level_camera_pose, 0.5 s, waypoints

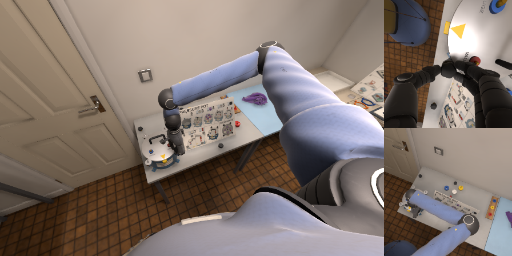R -90 734 442, 0 100 0, -55 0 83, 28, tips 0 -27 176, 15 24 177, -15 24 177. Base. Head -19 50. Camera 902, 0 77 63, 100 0 0
R477683360500600500445500583028t500500500i500500500m500500500 B500500500 E500500

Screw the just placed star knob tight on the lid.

R478683361499600500404499529043t500493500i500508501m500508500
